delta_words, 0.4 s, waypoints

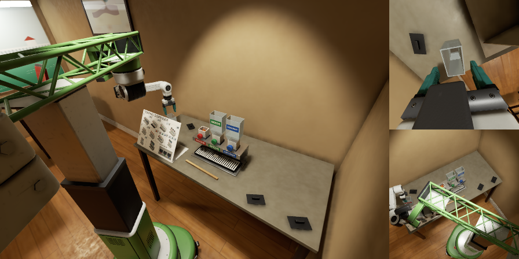R -265 690 1332, 0 100 0, -84 0 -54, 76. Base. Camera 890, -4 55 83, 100 8 0

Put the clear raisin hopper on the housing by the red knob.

R down 45 away 1 tipaway 0 B500500500
